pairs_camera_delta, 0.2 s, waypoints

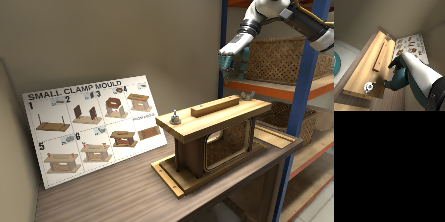R 222 -109 572, 8 93 36, -91 21 -36, 26, tips 15 18 125, 15 75 125, 6 43 74, -10 41 66, -21 39 60. Base. Camera 379, -6 -93 -36

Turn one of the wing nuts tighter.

position x=+45 y=+8 z=+4 rotation rx=-1.6 ry=-17.5 rz=-6.0 grip=+1 thumb thumb_x=+0 thumb_y=+0 thumb_z=+0 index index_x=+0 index_y=+0 index_z=+0 middle middle_x=+0 middle_y=+0 middle_z=+0 little little_x=-1 little_y=+0 little_z=-1 | base forward=+0 left=+1 turn_left=+0.0
